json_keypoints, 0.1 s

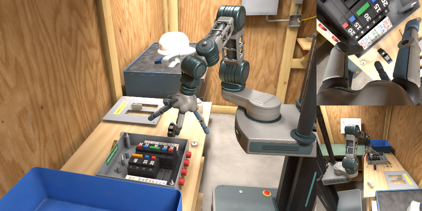R 424 182 127, 24 0 -97, 1 -100 0, 52, tips 0 -36 157, 116 0 145, 0 35 157, -117 0 144. Base. Camera 330 1069 704, 17 -87 -47, -99 -16 -6
{"arm": {"points": [395.3, 181.9, 244.1, 423.5, 218.4, 127.5, 424.1, 146.0, 127.5], "thumb": [0.0, -35.9, 157.4], "index": [115.9, 0.0, 145.2], "middle": [0.0, 35.5, 157.0], "ring": [-116.6, 0.0, 144.4]}, "base": [0.0, 0.0, 0.000]}

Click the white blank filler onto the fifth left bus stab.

{"arm": {"points": [383.9, 114.5, 240.2, 407.8, 153.4, 123.4, 414.7, 80.8, 123.4], "index": [121.9, 0.0, 140.2], "middle": [0.0, 35.7, 157.0], "ring": [-123.0, 0.0, 139.2]}}
